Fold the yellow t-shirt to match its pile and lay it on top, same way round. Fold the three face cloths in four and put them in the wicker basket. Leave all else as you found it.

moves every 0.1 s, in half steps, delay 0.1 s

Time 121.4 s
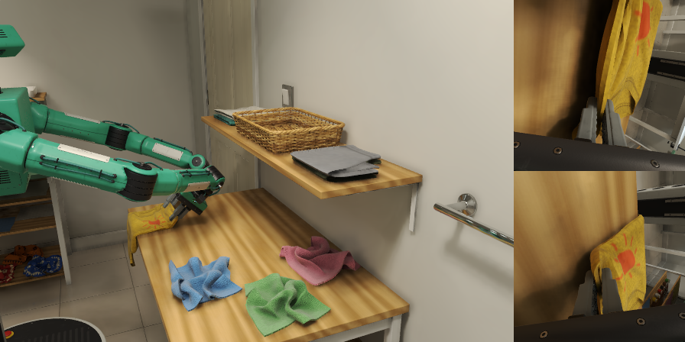C517 R415667629429570487435429474007e408603557 L405666659440570461434429474007e351603705

hold
hold
hold
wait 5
R489498495 L489500495
R483500494500500500507 L483500494500500500506
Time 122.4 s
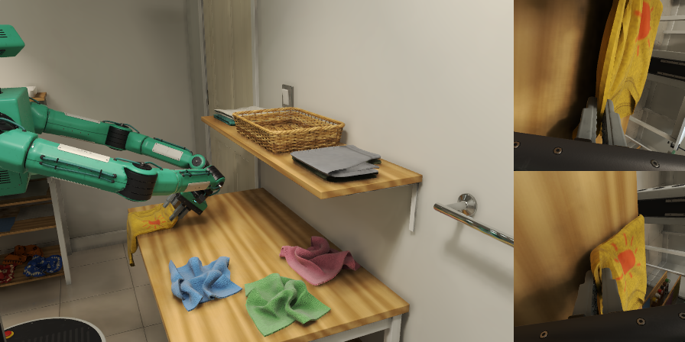C517 R415667629429570487434429474007e408603558 L405666659440570461434429474007e351603705

R487498495 L487498495
R497494497500500500513 L496494499500500500510
R504492501 L502492500
R508494502 L508492502
R513492505500500498500 L515492506500500498500
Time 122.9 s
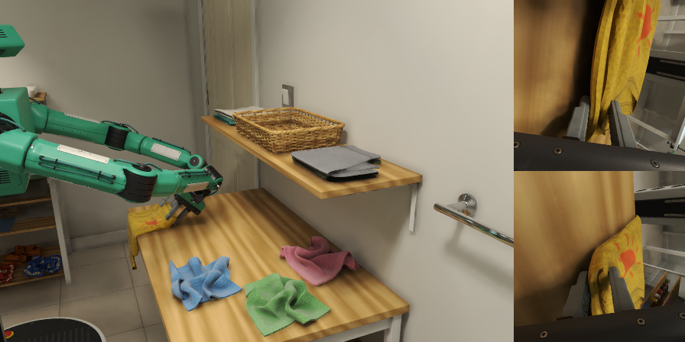C517 R414666628429570487434429474025e408604556 L403665658440570461434429474024e350604706

R520490509501500496500 L520492509501500496500
R522490510503500495500 L520492509501500494500
R519492507504500493500 L516492508504500493500
R515490506502500492500 L515490506504500493500
R513488505502500492500 L515488506504500493500
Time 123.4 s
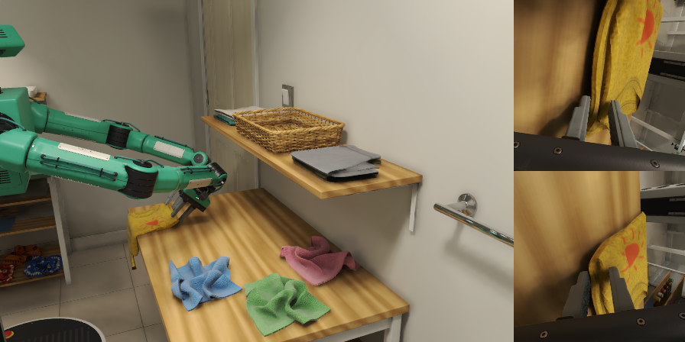C517 R419665630432572489432432473024e409602559 L409664660442573462432432473024e352602704

R513486505505500489500 L513486505505500489500
R514482503506500485500e509478488 L511482505506500485500
R511478505507500481500 L511478505506500483500e497476520
R509476504506500483500 L511476505506500483500
R504484501504500491500 L506484501505500489500
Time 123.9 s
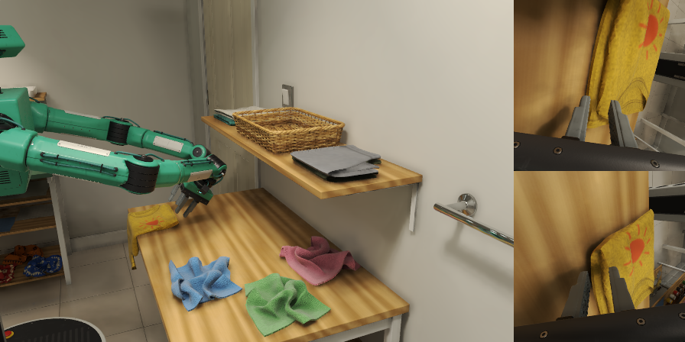C517 R423661632441580492424441471024e411597556 L413660662451580466425441470024e351597707

hold
L498498500
hold
R498498500500500500503 L496498499500500500503
R491490496502500492500 L490488498502500492500
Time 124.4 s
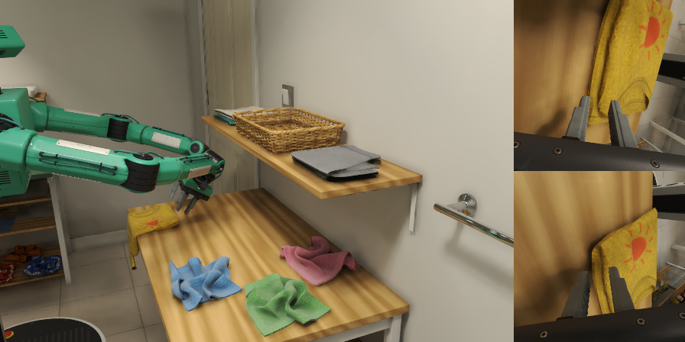C517 R424659632444583493422445469024e412596554 L414658662455583468422446469024e351595709

R481474493507500479503 L483474494507500481506
R474464489511500472500 L476464490511500472500
R470464488514498470503 L470462486512500470503
R470470488512498470500 L468468488512500470500
R470476488511500472503e504478450 L468476488511500472503
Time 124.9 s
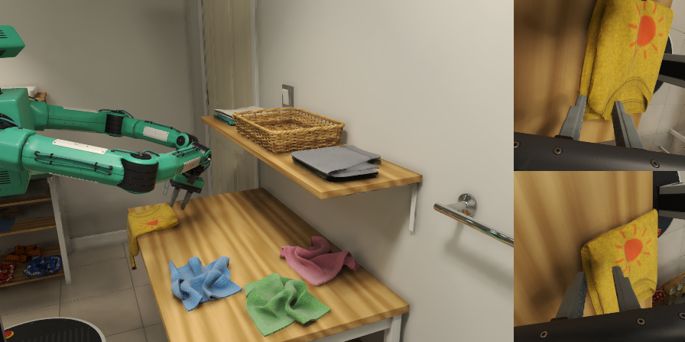C517 R420653630460592499414462466033e414592542 L409652660471592474414463466033e344591720

R467484485511500472500e502482451 L466484487511500472500
R463490485511500472503e499488454 L465488485511500472500
R459494484511500472500e498492458 L461492484512500470500
R457494483512500470500 L457494483512500470505
R455494483512500470500 L455494483511500472500
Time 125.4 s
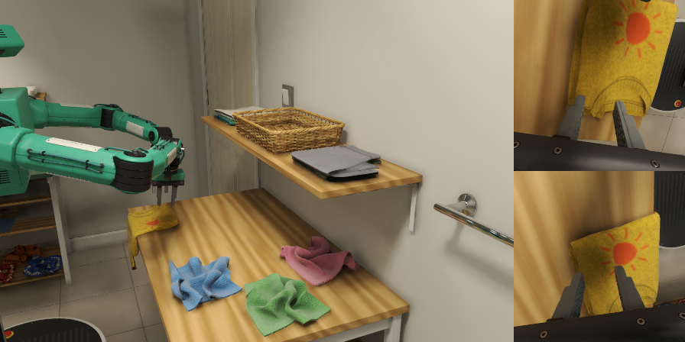C517 R411649627487599509407491464039e414587528 L400648657497599484407491463036e335587730

R453494482513500472506 L453494480511500472503
R451496482513500472500 L451494480511500472500
R451494482511500472503 L451494480511500472504e484496513
R451494482509498471500 L451496482513500472500
R453496482509500471504 L453496482514500470504
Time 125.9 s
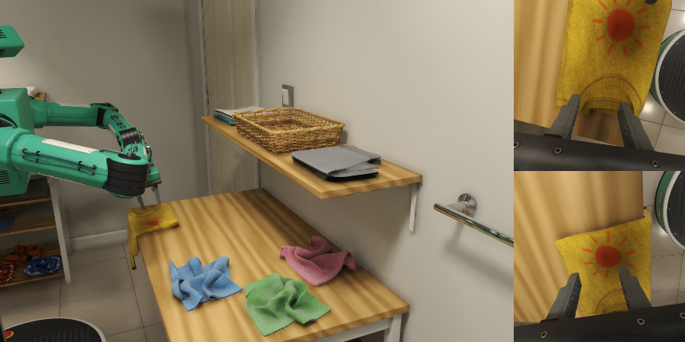C517 R398648622514597521409521464048e413587520 L388647652524597494409520464048e329586736

R453498480512500470500 L453496480512500470500
R455498483512500470506 L455498481511500472506
R455502483512500470500 L455502481513500472500
R455508483512500470507 L455508483514500470507
R453518482512498470500e493540521 L453516482512500470500
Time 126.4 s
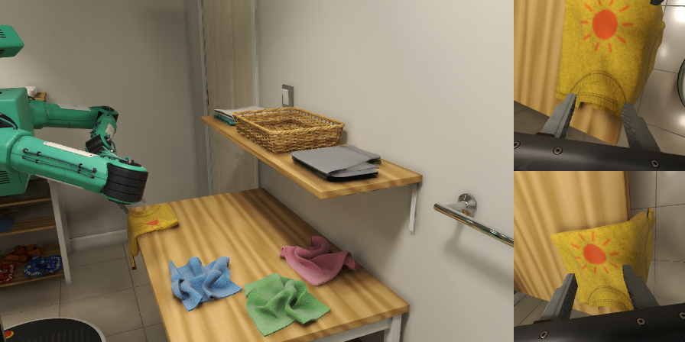C517 R387648617539587530418548468058e412592521 L376647647549587505418548468058e328591735

R453524482512498470505e492544525 L453524482512500470504
R457530483512500470500 L457530483514500470500
R461534484512500470500 L459534482514500470500
R465540485512500470500 L465538483512500470500e509556463
R468544488512500470500 L468544486512500470500e507554463
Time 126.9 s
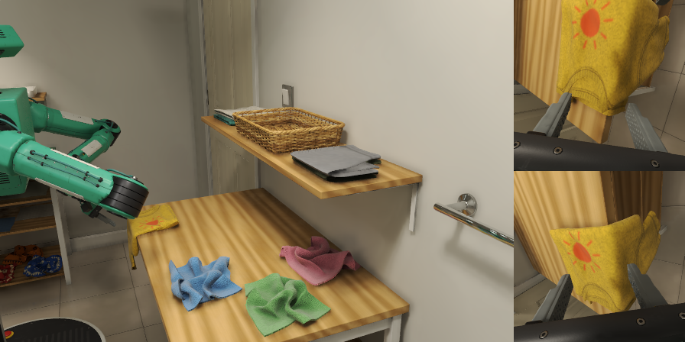C517 R375655613561569539435572475070e408606527 L364654643571569514435572474069e330605727

R473554491512500470500e457582500 L474554489512500470500e481570470
R477568492512498470500e436600466 L479568493511500472500e443594480
R484556492508498477500e444578461 L483556494509502480500e441576489
R491524496e474534481 L490526498505502489500e468532496
hold
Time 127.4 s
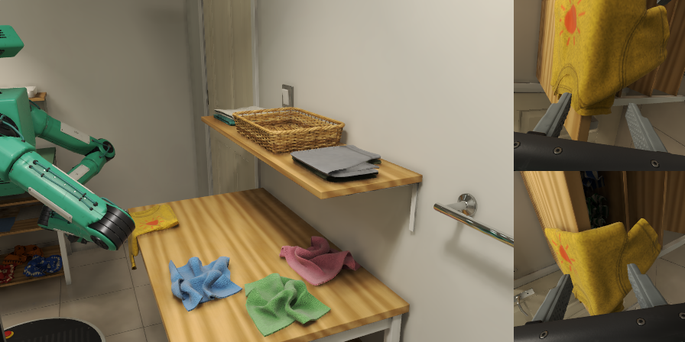C517 R368669610576547545455588482070e396627525 L358669640586548519455588482069e323625720

R502500500
hold
hold
R496468499495500511487e495502478 L499468498497500512487e480500514
R496440499491502520474e497494470 L499440498492500523474e478494523
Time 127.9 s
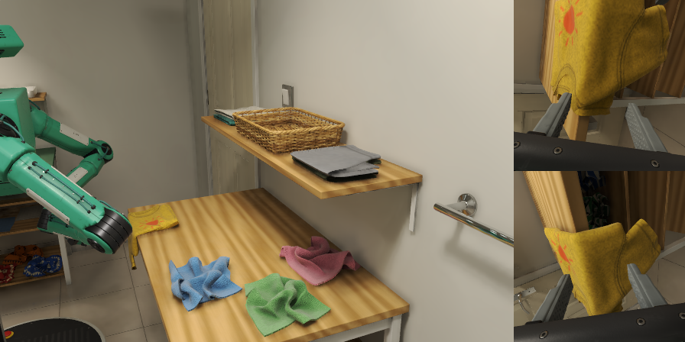C517 R369670610576547545456588483070e395628525 L358669640587546519456588483069e322626720

R496434499492500525500 L497432497489500526500e493480521
R498442500491500527488 L499442498490500524483e509474515
R500460500489500526500 L500460498490498524500e512476511
R502474500490500524487 L504474499490498524487
R517486504490502524500 L517486504490500524500
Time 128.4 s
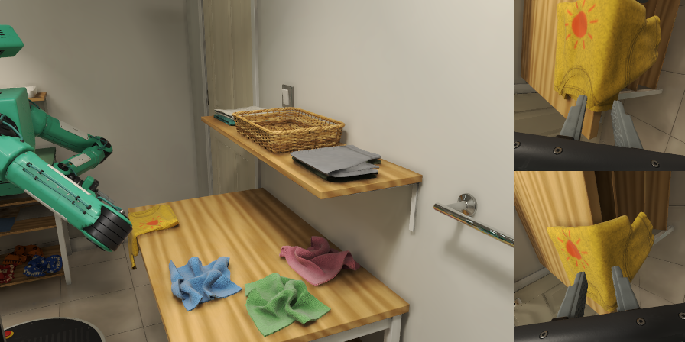C517 R368656610563566540438574475031e398623521 L358655640574566514438575476031e321621724

R534494511490502524490 L534494511490500522490
R555496518492500523500 L555498520490500522500
R570498524492500523494 L568500525490500522493
R576500527490500522500 L576498527490500522500
R576500527490500522500 L574500527490500522500
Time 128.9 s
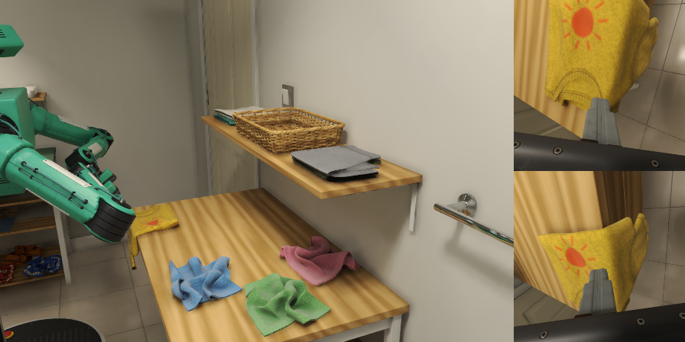C517 R380654614547582534423557470000e402614516 L369654644557581508424557470000e321613730

R572502526493500521500 L572504526491500520500
R568506525495500519500e514470501 L570508526491500518500e515470506
R568514523494500517500 L568514523494500517500
R570522524494500517500 L568520523494500517500
R561530521494500517500 L559530521494500517500
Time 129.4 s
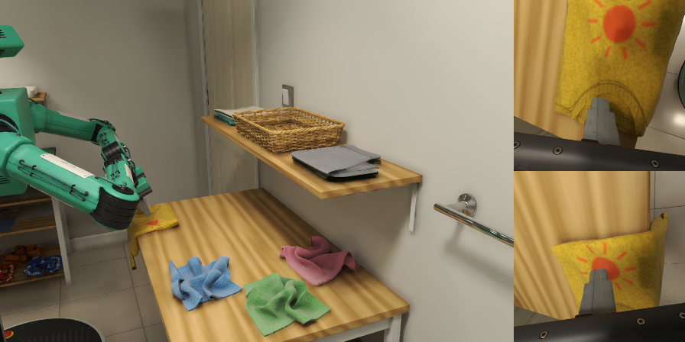C517 R399657621531591527414539466000e406606516 L389656650541591502414539466000e324605732

R545534517494500517500 L547536518492500516500
R528544511495500511500 L528546511495500511500
R515552506497500505500 L513552505497500505500
R504536501 L502536500
R500510500500500500500 L500512500500500500500
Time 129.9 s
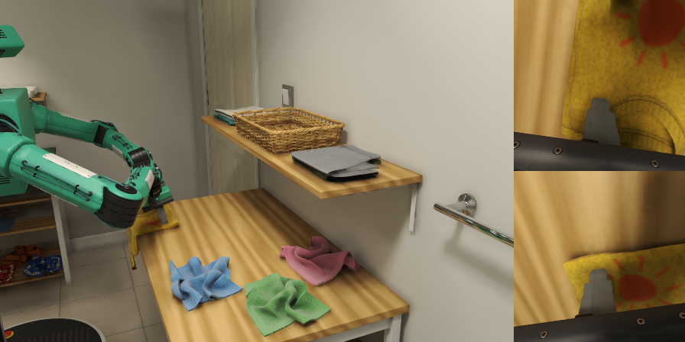C517 R411668625519596522410526464000e406608520 L400667654529596497410526464000e327607729

hold
hold
hold
hold
R506504501 L505504503
R511504505 L510504509
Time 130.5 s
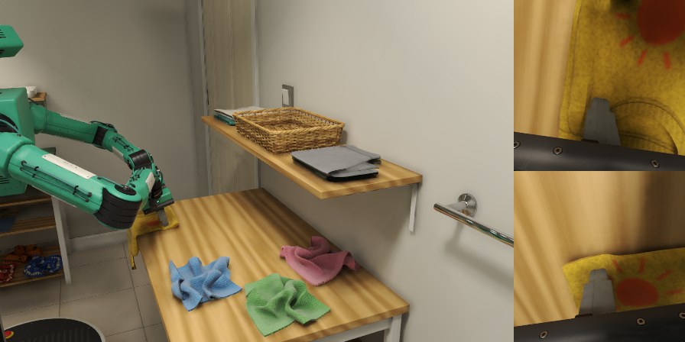C517 R411669625518596522410526464000e406608520 L401668654529596496410526464000e327608729

R516504510 L516504512
R520504511 L517504513
R522504512 L521504514
R524504512 L521502514
R525504515 L525504516
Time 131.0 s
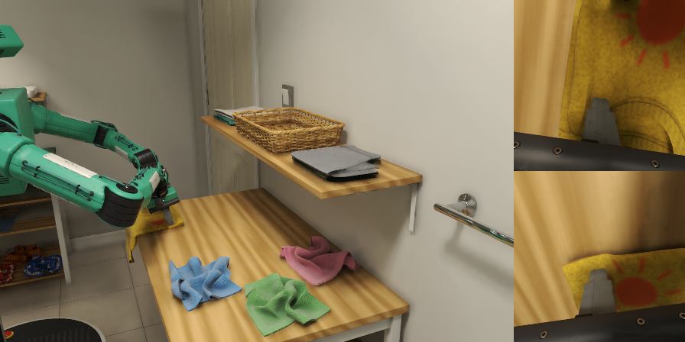C517 R416669628518596522410525464000e407608522 L405668657529596496410526464000e328607728

R525504515 L525504516
R527504517 L526502519
R529504517 L528504519
R531504518 L530504520
R531504518e505494522 L530502522
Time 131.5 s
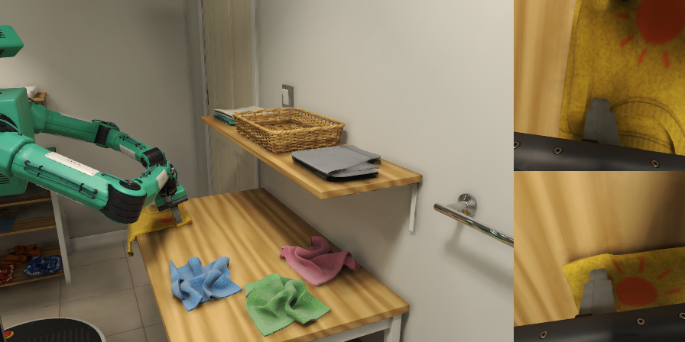C517 R423669633518596522410525464000e408607527 L412668661529596496410525464000e329606728

R533504518e505492522 L532504522
R533502518 L534504521
R533504518 L532504520
R534504519 L532504522
R534502521 L532504522e515492491
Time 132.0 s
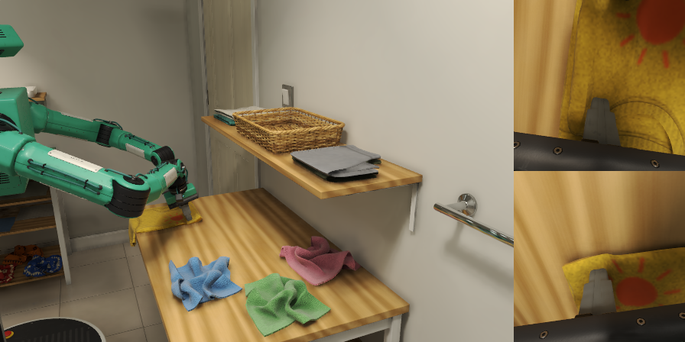C517 R431669638518596522410525464000e409606533 L421668667528596496410525464000e332605726

R534504521 L533504523
R534504519 L533504523
R533502518 L532504520
R533502518 L530504520
R530502520 L530504520
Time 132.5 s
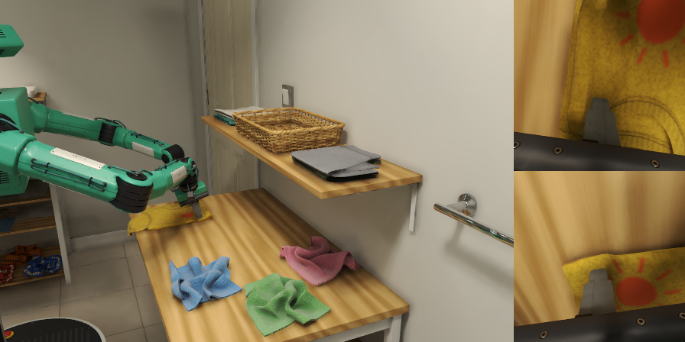C517 R440669643518596522410525464000e409605539 L430668672528596496410525464000e335603724

R531502518 L530504520
R529502517 L528504519
R529502515 L526504519
R525502515 L524504518
R523502514 L523504516
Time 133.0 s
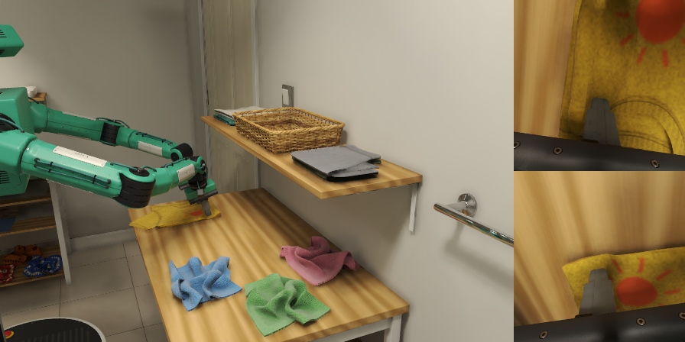C517 R448669648518596522410525464000e409604546 L438668677529596496410525464000e339603721

R523502514 L523504516
R521502514 L521504516
R520502511 L519504513
R518502509 L516504510
R515502508 L514504510
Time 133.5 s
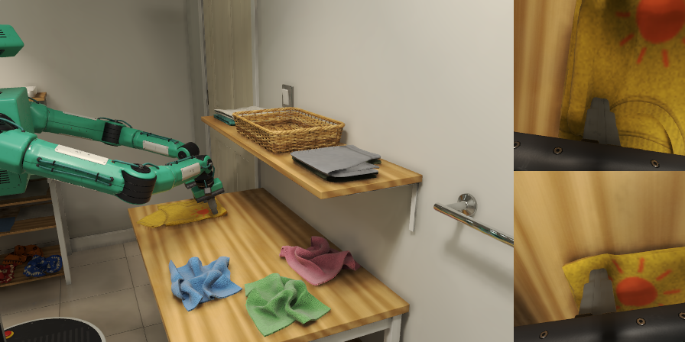C517 R454669651518596522410525464000e409604552 L443668680529596496410525464000e342602718

R507502504
R502502500 L501504502
hold
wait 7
R493474496500498500500 L492478498500498500500
R487452495498494500510e511474488 L484454496500494502510e498478516
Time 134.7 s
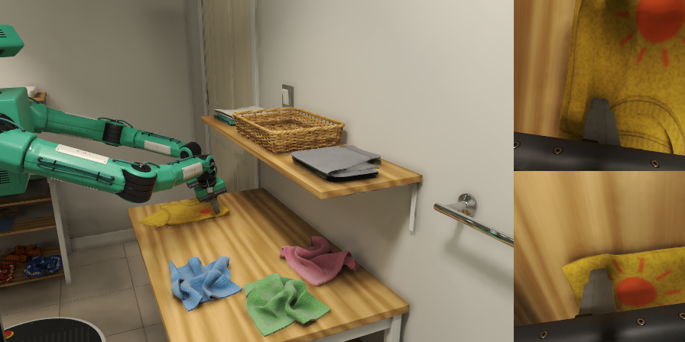C517 R455669652518596522410525464000e409603554 L445668681529596496410526464000e343602717

R481456495494484499507 L475454494499486504507
R477476494492474498505 L466470489497478505500
R474488498492470498500 L455484489494472507503
R475492500490470498507 L449488489494472507514
R472494503490470500500 L443490488494472507500
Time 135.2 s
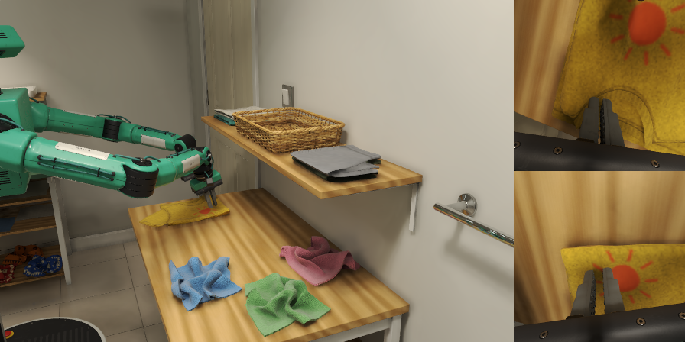C517 R451661651516597521418524449010e411599552 L438660680526597498416521450005e340599722

R470494505490470500508 L439492489494472507507
R470496505490470498500 L435492486494472507500
R469496507490470498505 L435494486496472507506e477502519
R471496509490470500500 L436496484496474507500e477502517
R472498512492470500500 L436496484494474509500e478506515
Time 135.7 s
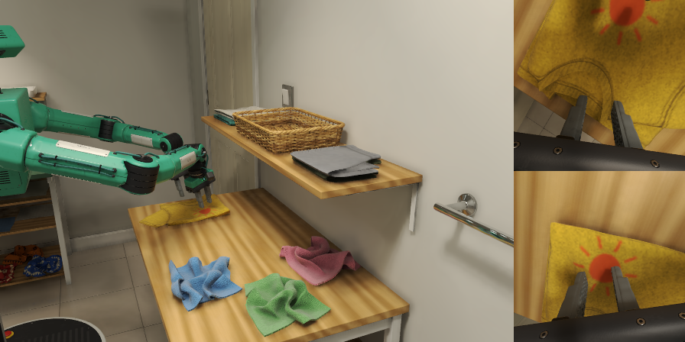C517 R443660653512598516436520426031e411597554 L422658677521598499431514429031e332600728

R474498512492470498500 L438498485494472509500
R474498514492470498500 L442498484496472507500
R473498516494472500500 L445498482497470505500
R473500518494472500500 L447498483497470505500
R474498522496472501500 L449500483499470506500
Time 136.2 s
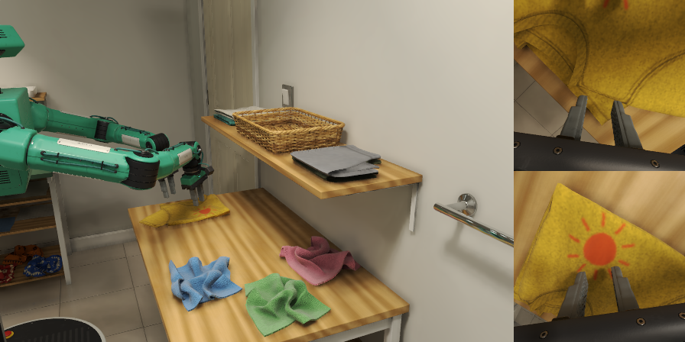C517 R437660657509599511459514410031e411595559 L406658673515599499451507413031e326602732

R473498526496472501500 L449500483499468506500
R470500528495472503500 L447500481499468506500
R470500530493472502500 L447500481499470506500
R469500533496472501500e486492546 L447502481497470505500e486510505
R468500537496472501500 L447502483497468505500
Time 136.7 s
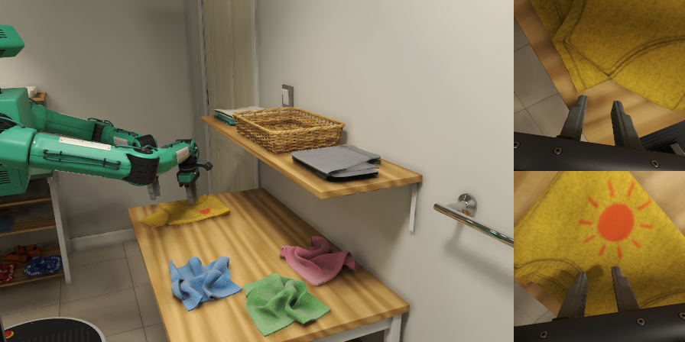C517 R429661664505600508484509402031e409595568 L392658668510599501477504403031e321606734

R468500539496474501500 L447502481499468506500
R465502541496472501500 L448504479499470506500
R467502543496472501500 L450504479499470506500
R466502545496472501500 L450504479499470506500
R465502549496472501500 L448506479499468506500
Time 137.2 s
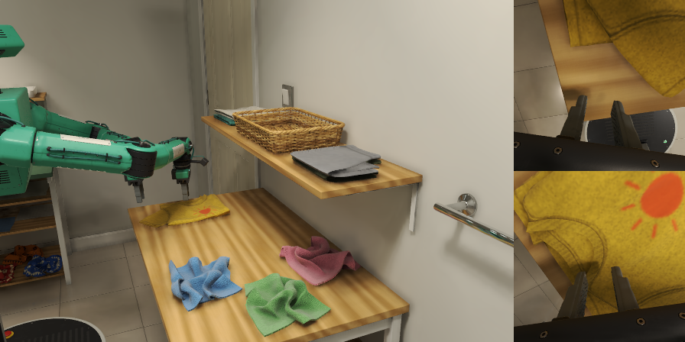C517 R421661675502600505510504401031e404594581 L379659664505600501506501400031e317609735

R467502551496472501500 L448508479499468504500
R466502553496472501500 L448508477499470506500
R467502550496474501500 L452508476497472505500
R478502530 L469504484499482504500
R494500509500496500500
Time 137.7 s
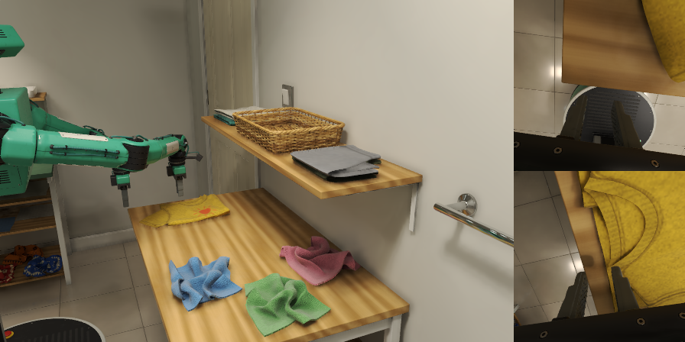C517 R412663689500600500535500406031e394593598 L365662658500600500534500406031e312615734

R501498496 L501498496500500500500
hold
hold
hold
hold
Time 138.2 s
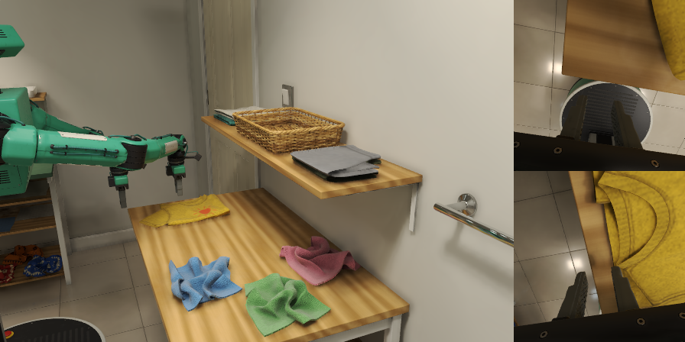C517 R411663691500600500536500407031e392593600 L364662658500600500537500407031e312616734

L499498496
R499498496
hold
hold
hold
B503498500
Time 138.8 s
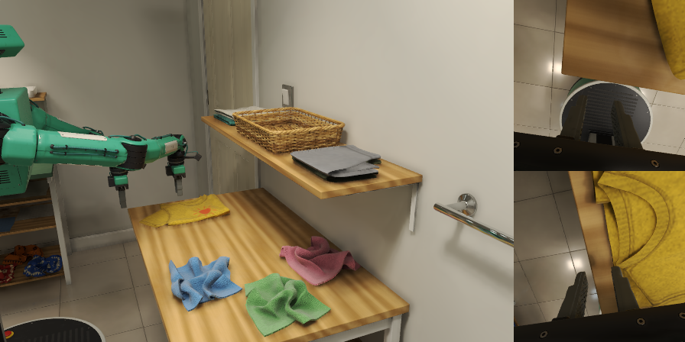C517 R411663690500600500536500407031e393593599 L364662658500600500537500407031e312616734

B512494501
R501498496 L501500496 B525487501
B538481501
B545477501
B547476501
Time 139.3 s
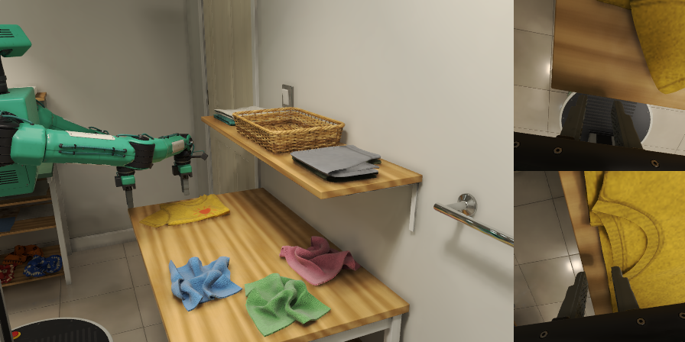C517 R421663690500600500537500407031e403594599 L374662657500600500537500407031e322616732

B545477501
B538481501
B528486500
B515492500
hold
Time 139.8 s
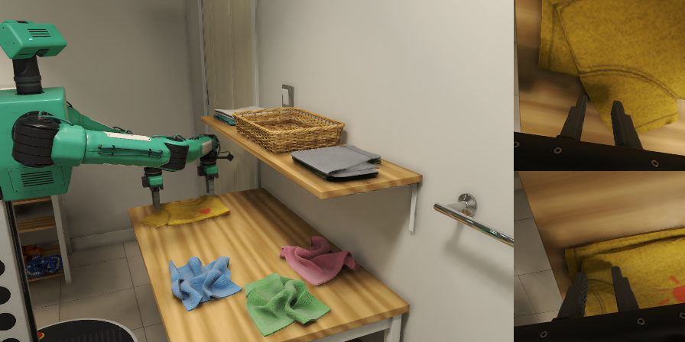C517 R446663688499600500537500407031e427593597 L399662655500600500537500407031e345616731

hold
hold
hold
hold
hold
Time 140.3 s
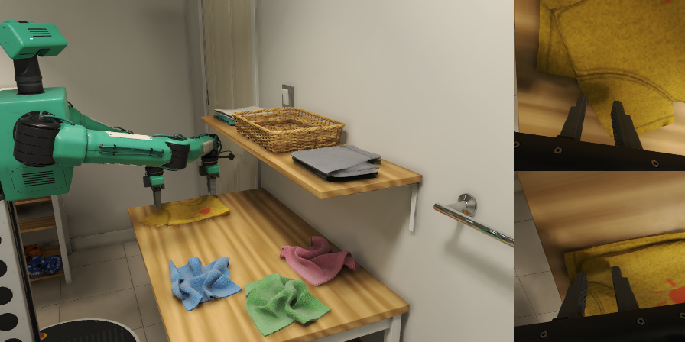C517 R446663688500600500537500407031e428593597 L399662655500600500537500407031e347616730

hold
L499498498
R499502496 L499506498
R500508494 L499512498
R498514491 L496518499
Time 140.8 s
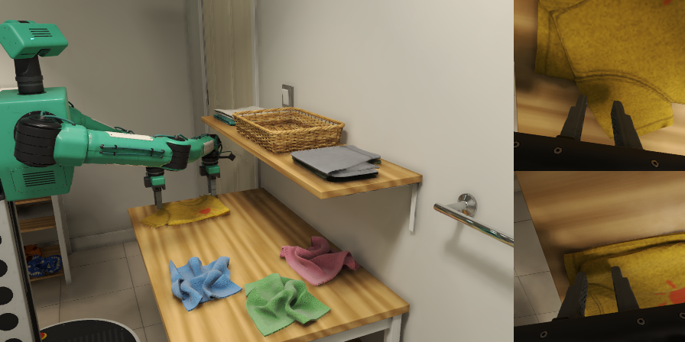C517 R447663688500600500537500407031e428594596 L400663655500600500537500407031e347616730

R498516491 L496522499
R498516491 L497524497
R498516491 L497522497
R498514491500500498500 L497520497
R498510493 L496516499
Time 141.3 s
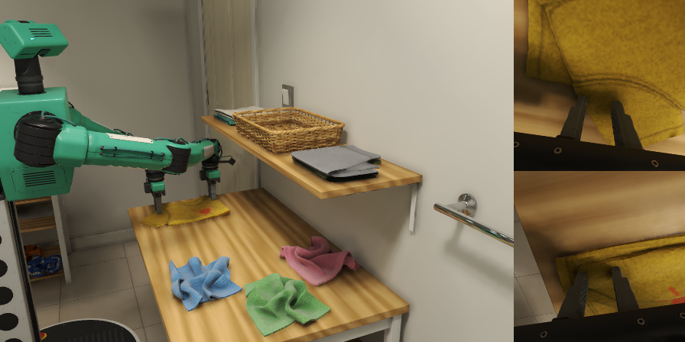C517 R446668686500600500537500407031e428596595 L399668655500600500537500407031e345618730

R499504496 L499508498
R499502496
hold
hold
hold
R501500494500500500495 L499504496500500500494
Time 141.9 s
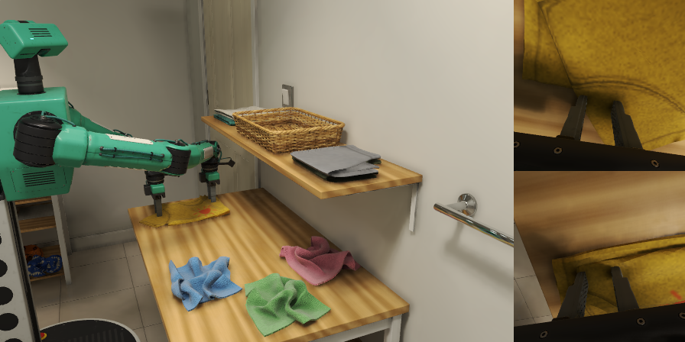C517 R446669686500600500537500407030e428597595 L399670655500600500537500407031e344619730

R502500492500500500490 L500504494500500500490
R502500490 L500504492
R500500490500500500493 L500504492500500502493
R500500490 L500504490
R502500490500500500495 L502504490500500500495
